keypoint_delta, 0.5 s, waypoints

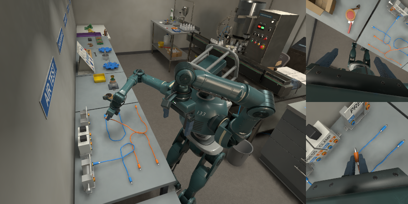R -272 809 931, -42 90 11, 24 -1 97, 12. L 110 451 503, 0 100 0, -59 0 81, 110. Base. Camera 952, 3 58 82, 100 -5 0

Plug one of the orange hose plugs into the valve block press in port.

R481521418507500472487500449 L500500500 B500500500
